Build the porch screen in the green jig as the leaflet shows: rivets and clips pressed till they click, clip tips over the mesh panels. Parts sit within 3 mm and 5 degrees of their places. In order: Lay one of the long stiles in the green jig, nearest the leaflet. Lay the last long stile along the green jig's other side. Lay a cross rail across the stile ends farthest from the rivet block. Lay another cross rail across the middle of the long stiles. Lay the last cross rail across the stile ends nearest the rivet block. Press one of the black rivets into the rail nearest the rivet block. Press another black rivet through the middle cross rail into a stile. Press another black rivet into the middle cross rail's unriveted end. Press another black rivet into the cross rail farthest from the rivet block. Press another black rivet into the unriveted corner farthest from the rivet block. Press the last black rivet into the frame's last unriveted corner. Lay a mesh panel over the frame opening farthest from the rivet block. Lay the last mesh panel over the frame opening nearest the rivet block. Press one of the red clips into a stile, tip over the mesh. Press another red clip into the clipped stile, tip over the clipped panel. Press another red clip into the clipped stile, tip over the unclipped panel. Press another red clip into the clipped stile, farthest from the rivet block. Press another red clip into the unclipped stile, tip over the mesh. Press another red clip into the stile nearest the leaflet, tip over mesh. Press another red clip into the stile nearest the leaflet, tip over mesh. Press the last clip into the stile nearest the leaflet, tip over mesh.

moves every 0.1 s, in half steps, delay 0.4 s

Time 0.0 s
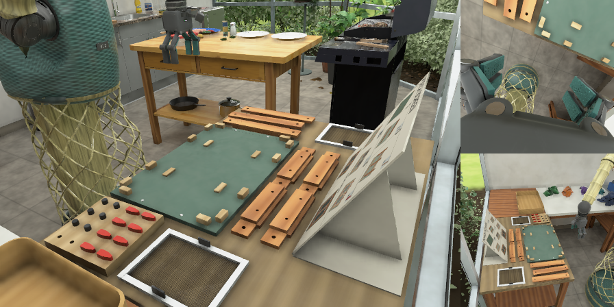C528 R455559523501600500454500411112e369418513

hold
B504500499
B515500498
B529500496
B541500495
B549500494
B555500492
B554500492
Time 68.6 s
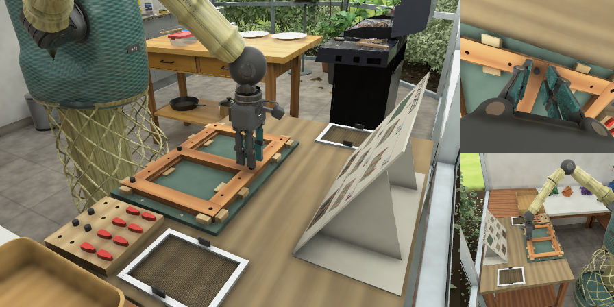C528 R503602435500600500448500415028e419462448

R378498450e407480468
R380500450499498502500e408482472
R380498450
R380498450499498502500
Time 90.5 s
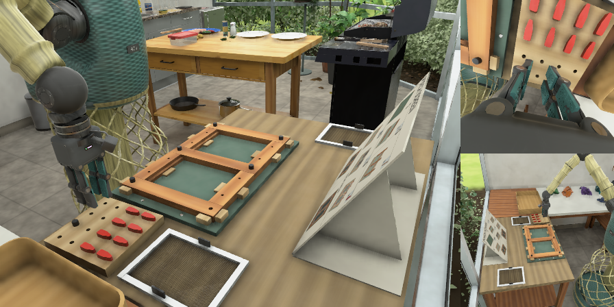C528 R415600395501600501452501413028e346452430

hold
R500496504
R499498502500498500500
hold
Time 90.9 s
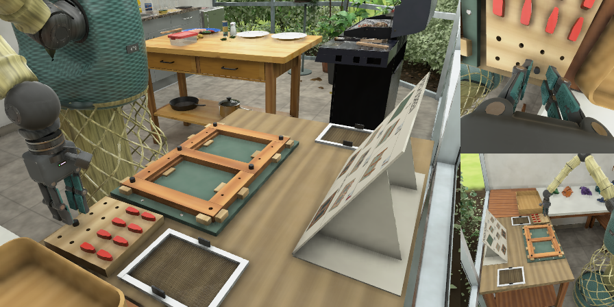C528 R407604388500600501452501413028e338455428

R499510497
R501520498
R504524501
R503526503
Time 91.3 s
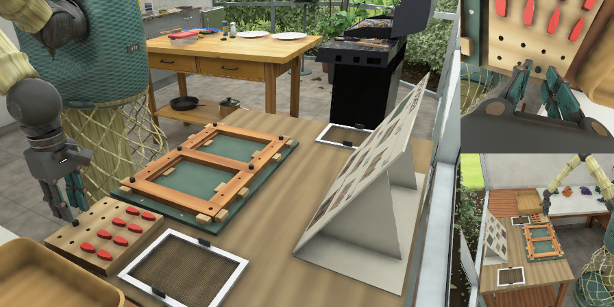C528 R407603389500600500452500412028e338455428

R501520503
hold
hold
R499498502498500499472
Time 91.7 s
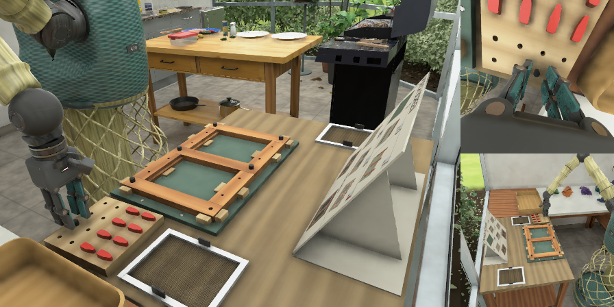C528 R407608388500600500452500412028e340457426

hold
R501500503500500500500
hold
R500500500
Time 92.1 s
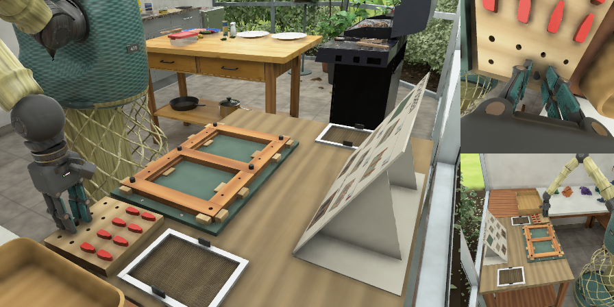C528 R407610388500600500452500412028e341459425

hold
hold
hold
hold
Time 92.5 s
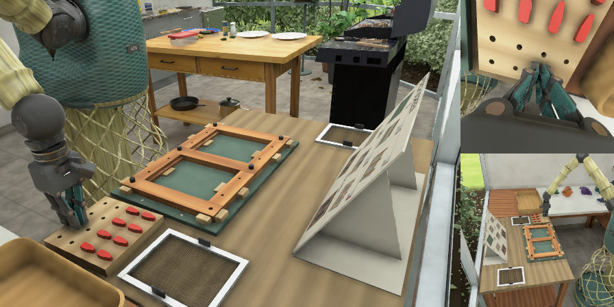C528 R407610388500600500452500412007e341458425

R499476502e484492507
R501454503e474482516
R507448503
R517458505
R545476505
R571494506
R591502508500502500500e571512489
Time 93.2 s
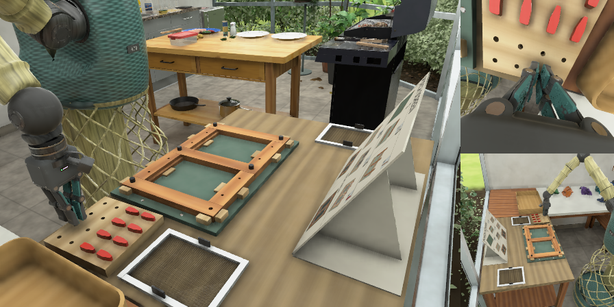C528 R407605388500600500452500412007e338456427

R603500511e575514491
R607498512501502498500e582514494
R609498513501502498500e583516496
R610500511e584518501
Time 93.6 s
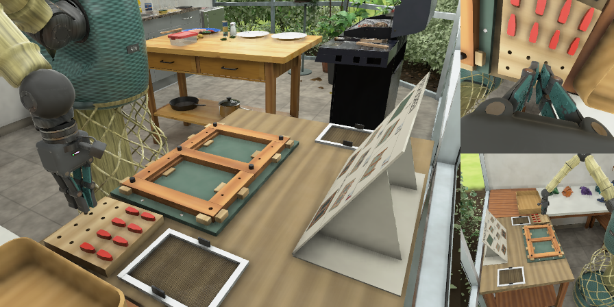C528 R416599389500600500452500412007e344454428

R610500511499502497500e583520503
R610498511499504497500e581520506
R607498512e582522509
R604504513e579526507
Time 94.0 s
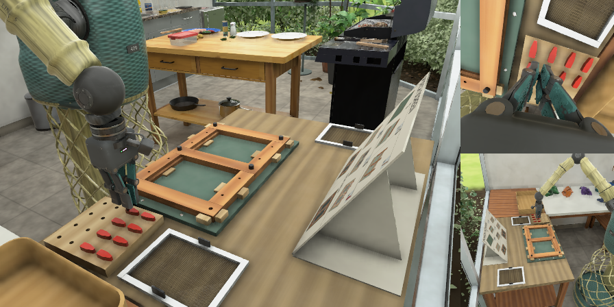C528 R439599391499600500451500413007e362457427

R597506510498502499500e572528507
R572504507e555522509
R543502504e532512506
R519498501e514506503
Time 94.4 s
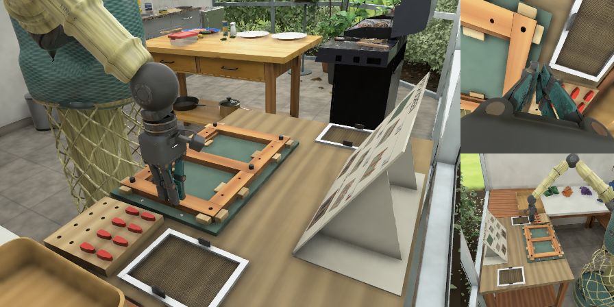C528 R463599393500600500449500414007e381462428

R506496502501500498500e502500501
hold
R500498500
R500502500
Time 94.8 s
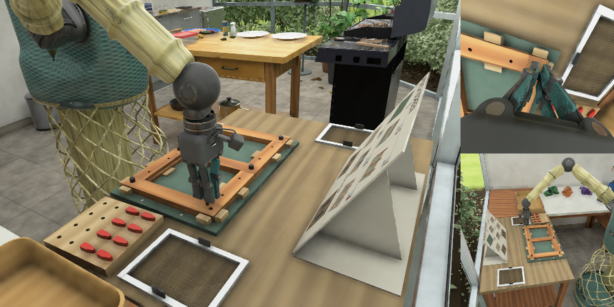C528 R480601395499600500448499414007e394467430

R500508500
R500514500
R500514500
R500514500
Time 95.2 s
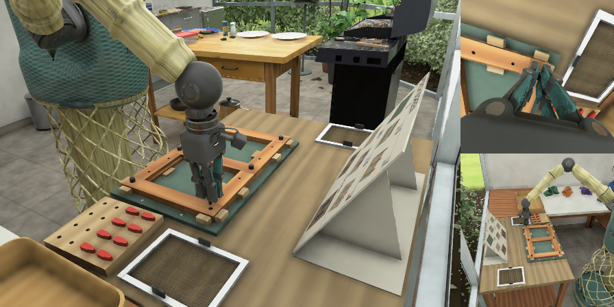C528 R480600395500600500448500414007e394467430

R499516502
R501518503
R501520503
R500520500
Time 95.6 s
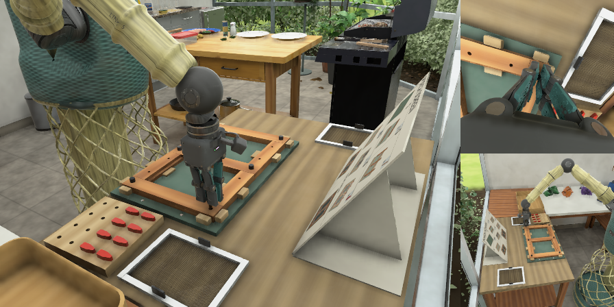C528 R480602395500600500448500414007e395468430

R500518500
R500522500
R500524500
hold
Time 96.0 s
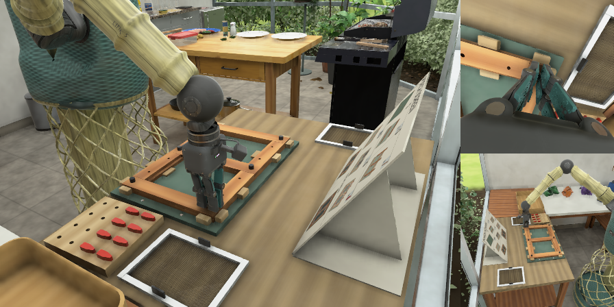C528 R480607395500600500448500414007e397470429

hold
R500512500
R500504500500500500521
R500502500
hold
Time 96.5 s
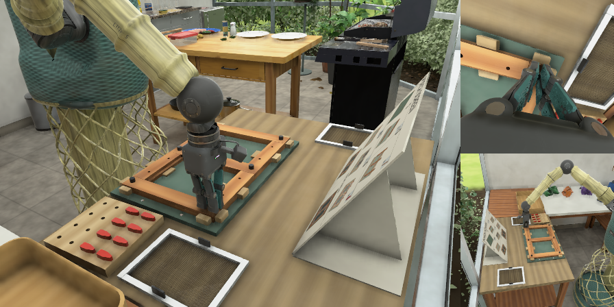C528 R480607395500600500448500414007e398471429

R499498502
R499494502
R500478500
R500462496e481486499
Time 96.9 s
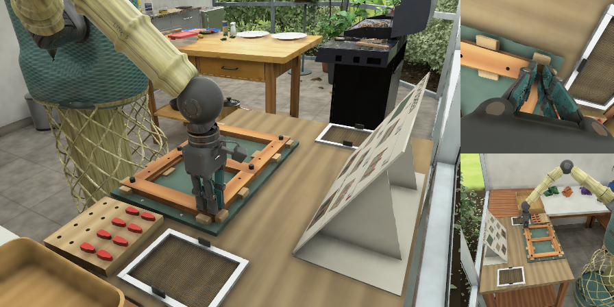C528 R480608395500600500448500414023e397471429

R498460478
R496470455500500500497
R493486431
R493500415
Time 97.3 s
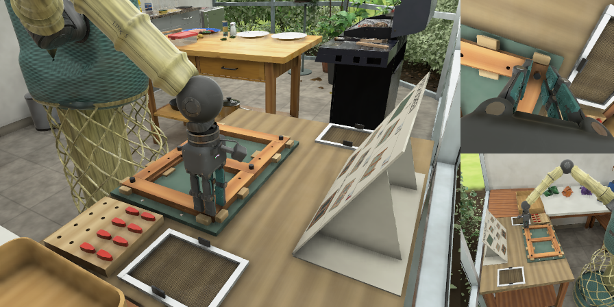C528 R480606394500600500448500414028e397469430

R493512426
R493520446
R498522471498502499500
R501520492
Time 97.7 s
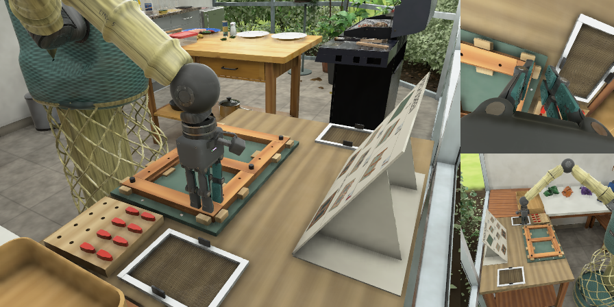C528 R479599385500600500448500414025e393470427

R500512500
hold
hold
hold
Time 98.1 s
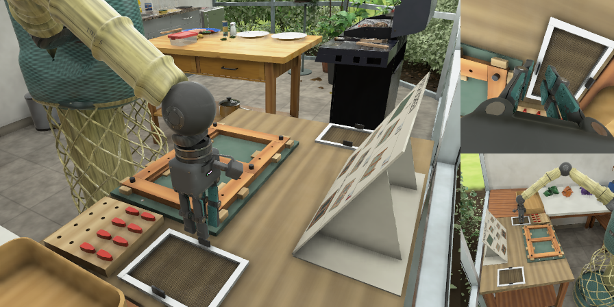C528 R478603372500600500448500415025e393478424

hold
hold
R500498504
R502498505
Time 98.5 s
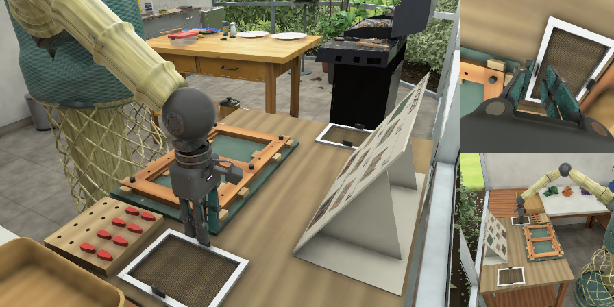C528 R478605372500600500448500415025e394479423

hold
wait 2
R500506500e496510494
R500514500
R497524501
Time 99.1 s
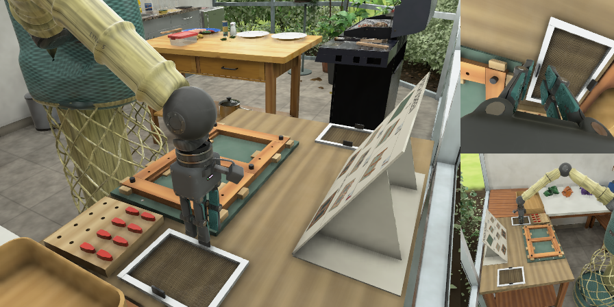C528 R478605372500600500448500415025e394479424

R499530502
R499526502
R500516500
R500508500
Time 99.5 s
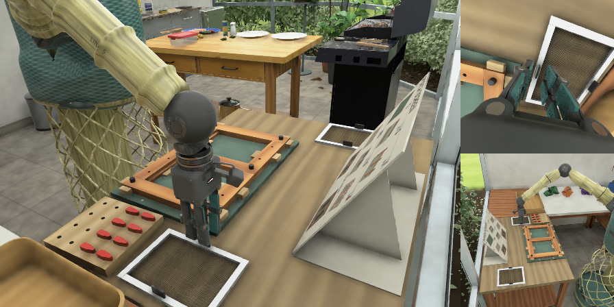C528 R478607372500600500448500415025e394480423

hold
hold
R499498502500498500475
R499498502
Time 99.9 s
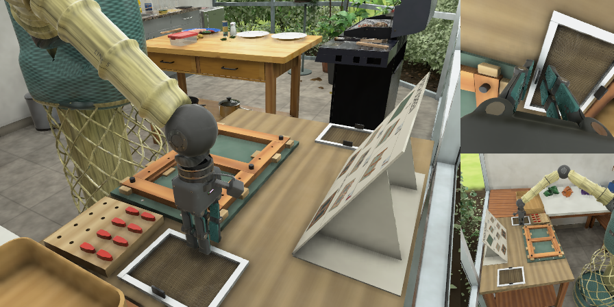C528 R478612372500600500448500415025e395483422

hold
hold
hold
hold
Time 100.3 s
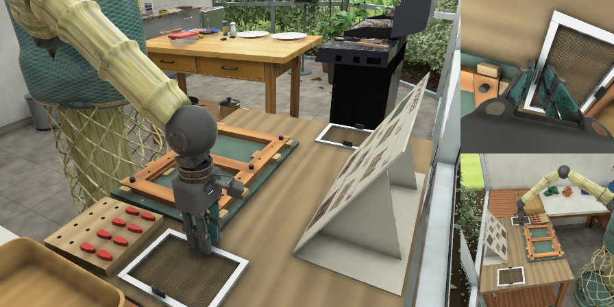C528 R478612372500600500448500414011e395484422

R502476501
R501452503
R503434514
R505432530
R512456563e496456520
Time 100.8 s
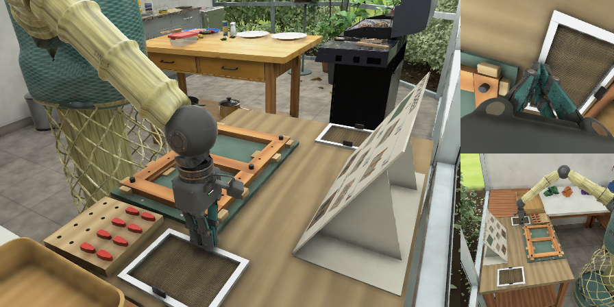C528 R478612372500600500448500414003e395484422

R517484593e509458525
R521498611e524456533
R523498621e530456538
R523498627e535458542
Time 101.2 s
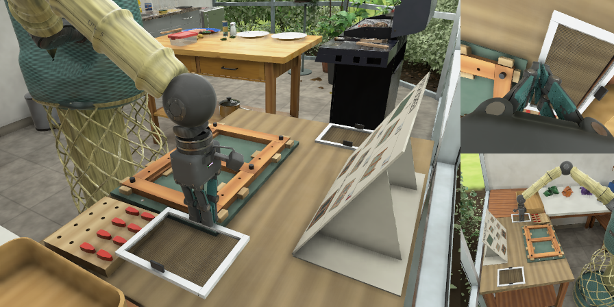C528 R479599377501600500448500414003e392475425

R524498625e538460545
R524498625e541464548
R525498626e542466551
R524498625e545468554
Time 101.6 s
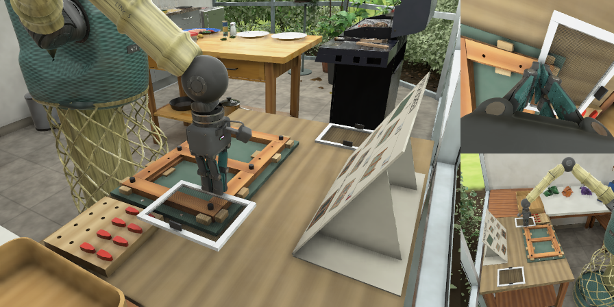C528 R484598402500600499448500414003e396465432

R524500625e548472558
R524500625e549474560
R524498624e549476562
R524498624e549478567
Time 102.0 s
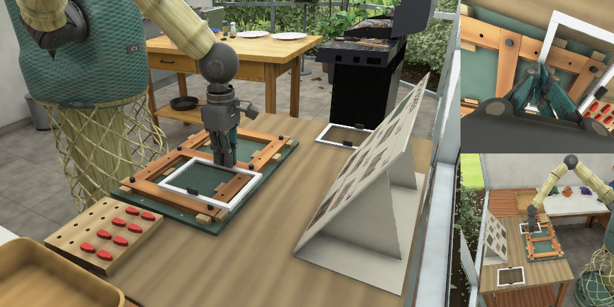C528 R489598429500600500448500414003e405456443

R524500625e550482569
R523506621e550488569
R521512611e550494565
R515512581e539500548
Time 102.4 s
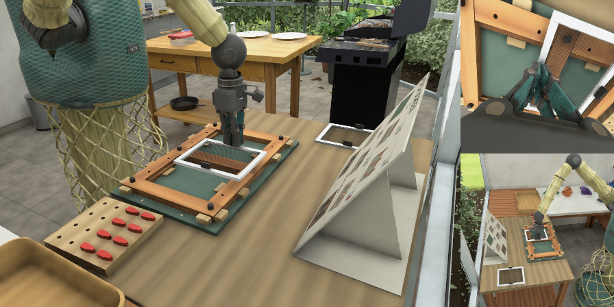C528 R495598456500600500448500414003e416449457

R510510551e525502529
R504506523e511504511
hold
hold
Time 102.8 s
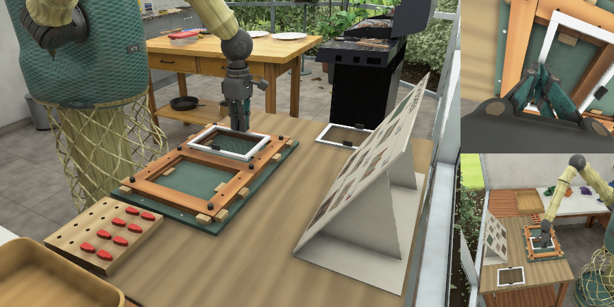C528 R500600482500600500448500414003e428446473

hold
hold
hold
R501498498
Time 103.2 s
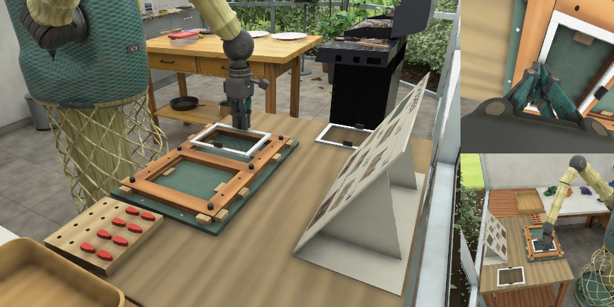C528 R501601486500600500448500414003e431446477

hold
hold
hold
R500508500499502502500
R500516500
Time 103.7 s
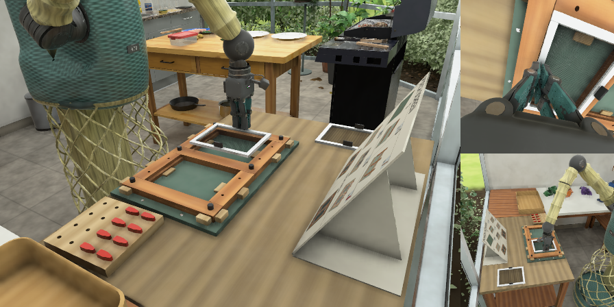C528 R501601486500600500448500414003e431446477

R500518500
R499512502
R497510501
R497510501
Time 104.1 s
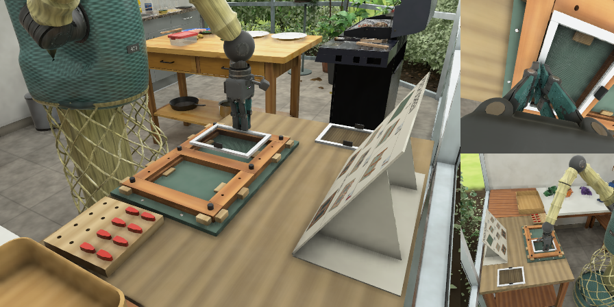C528 R501602486500600500448500415003e432447477

R500512500
R500512500
hold
hold
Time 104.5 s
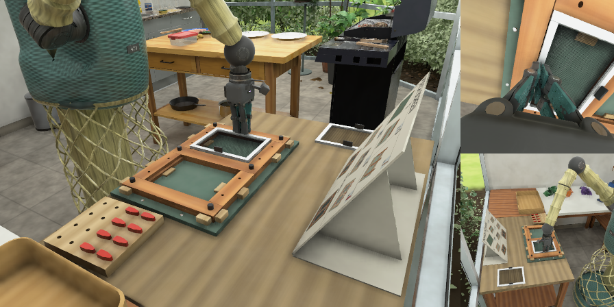C528 R501605486500600500448500415003e434449477

hold
R502500501500500500520
hold
R500500500
hold
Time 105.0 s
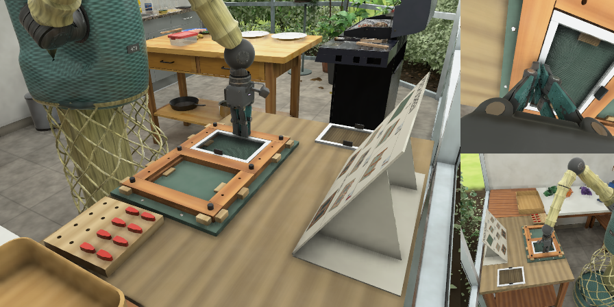C528 R501607486500600500448500415003e435450477

R500488500
R502468501
R513458499
R537462493
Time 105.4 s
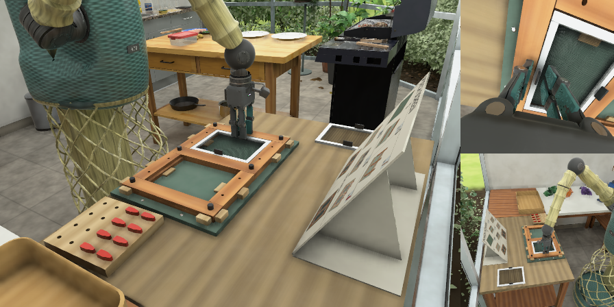C528 R501607486500600500448500415026e435450477

R568476486e510520487
R597490482e529544486
R614500478e544558492
R620502479e551566496
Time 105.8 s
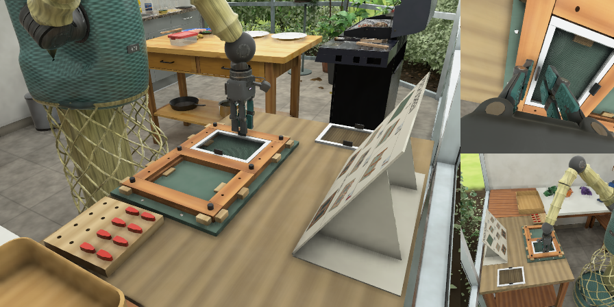C528 R501603486500600500448500415026e432447477

R623502478e553570502
R623502478499502497500e555576507
R621502477
R622502479
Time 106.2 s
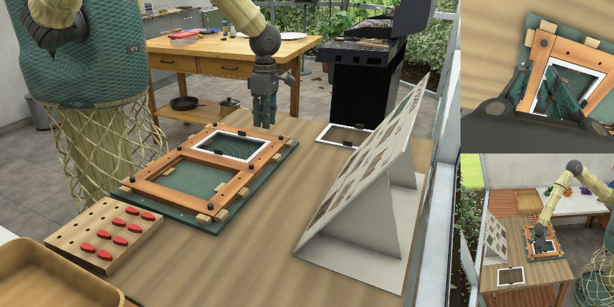C528 R518598482499600500448500415026e438455475

R620502479
R614502478
R601508479
R576520487
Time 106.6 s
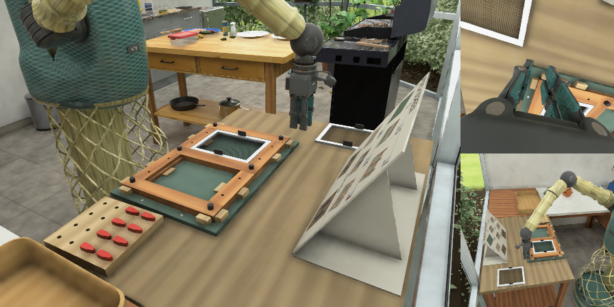C528 R548598476499600500447500415026e450472476

R550528494
R523528496499500497500
R505522498
R500510500
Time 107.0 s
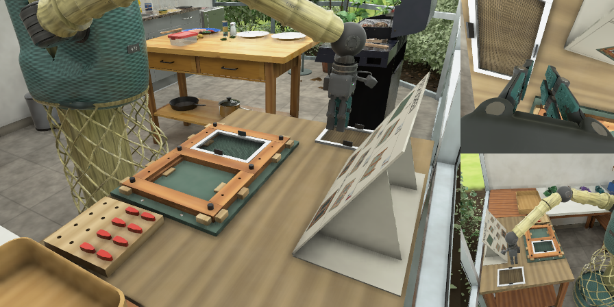C528 R570598471499600500447500415026e463495483

hold
hold
R499514502
R499528502
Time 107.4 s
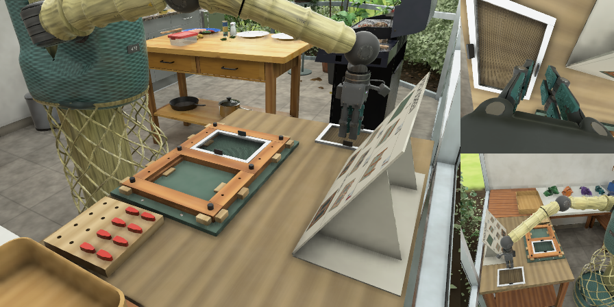C528 R579604470499600500447500415026e467507486

R499534502
R500530500
R500516500
hold
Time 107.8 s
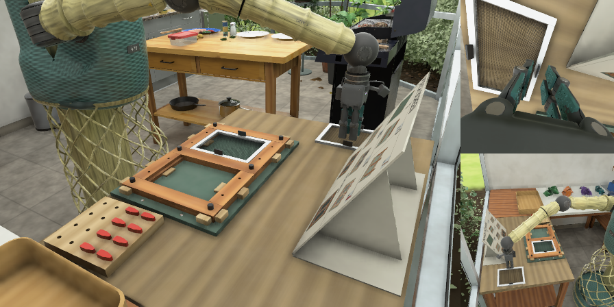C528 R579606470500600500447500415026e467507486

hold
R499500502500500500474
hold
hold
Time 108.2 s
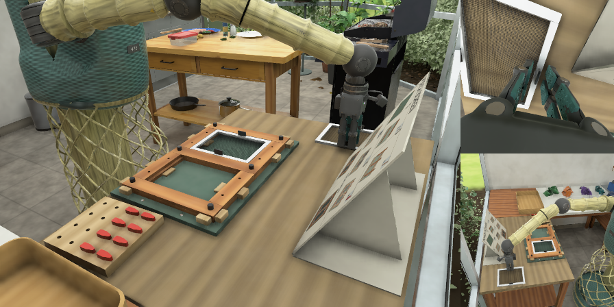C528 R579612470500600500447500415026e468512486

hold
hold
hold
hold
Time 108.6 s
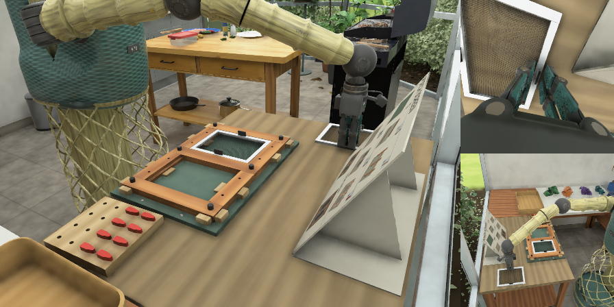C528 R579612470500600500447500415010e468511486

hold
R500476500e495488491
R498454499
R490436503
R480434507
R454454514
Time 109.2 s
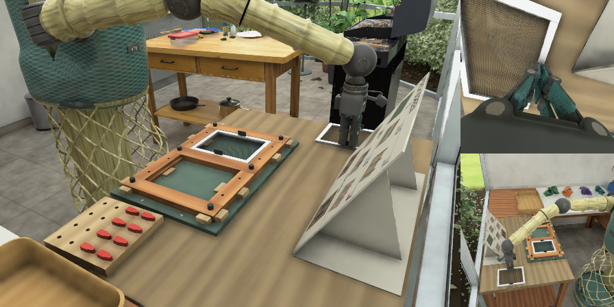C528 R579612470500600500447500415003e468512487

R425482516
R402496502
R393496483e440414451
R390496463e435428442
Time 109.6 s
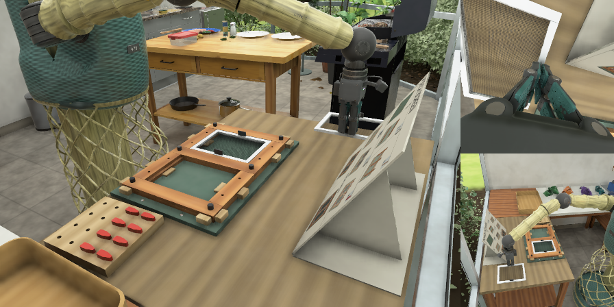C528 R578602470500600500447500415003e465500484

R388498445e433440441
R389500437e430448442
R389498437e430452444
R389498437e428456448
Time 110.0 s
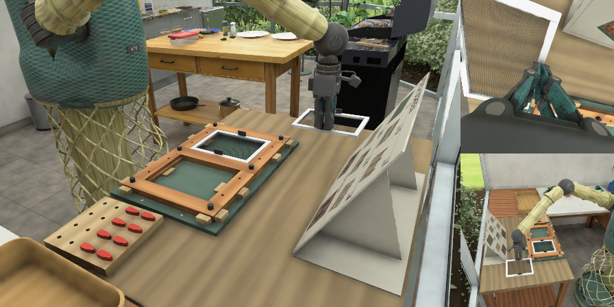C528 R557598471501600499447500415003e454479477

R391498438e429462451
R392500436499498502500e427466452
R391498433e424468453
R391498438e423472455
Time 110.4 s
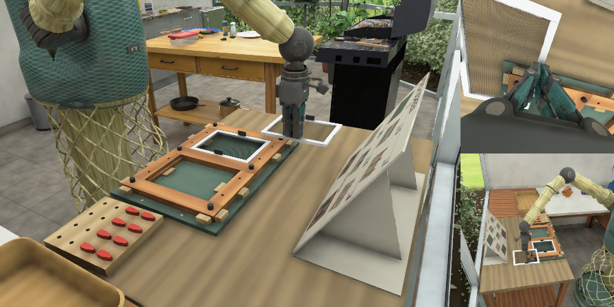C528 R533598459501600500447500415003e438466464

R393498438
R391498438
R391498438
R389498437e414484462
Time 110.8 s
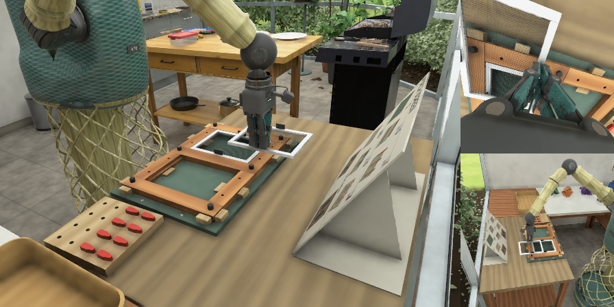C528 R512598447501600500448500415003e422458454

R393500438e414490462
R404506443e424496468
R421512454
R444514467
